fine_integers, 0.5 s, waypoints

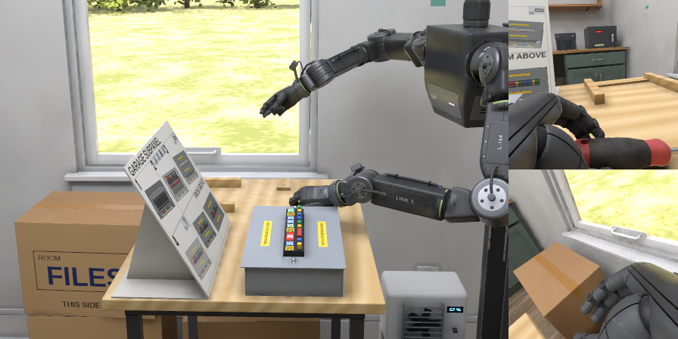R 519 -401 191, 72 34 -60, 26 -94 -22, 18, tips 13 24 104, 20 54 105, 5 55 105, -8 34 56, -18 33 50. L 493 29 30, 15 -68 -72, -96 9 -27, 26, tips 12 -20 104, 21 -59 105, 5 -58 105, -8 -34 49, -17 -33 44. Base. Camera 861 1698 619, -14 -95 -27, -99 15 -1
51924,-40078,19063,-25483,-2121,-11960,1790,1250,2409,10423,2003,5410,10528,508,5506,10518,-831,3373,5569,-1804,3269,5022,49333,2893,2952,16689,-20316,9465,2616,1226,-2001,10427,2087,-5932,10541,534,-5822,10469,-780,-3366,4932,-1744,-3299,4438,0,0,0

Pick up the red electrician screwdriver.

51895,-39979,19134,-25490,-2126,-11965,1804,1253,2389,10428,2000,5360,10479,506,5512,10515,-835,3368,5567,-1788,3252,5007,49342,1890,13682,16263,-23118,8292,1116,1482,-4003,9825,1884,-4914,10235,528,-4904,10187,-880,-3466,4732,-1744,-3399,4338,2,11,8
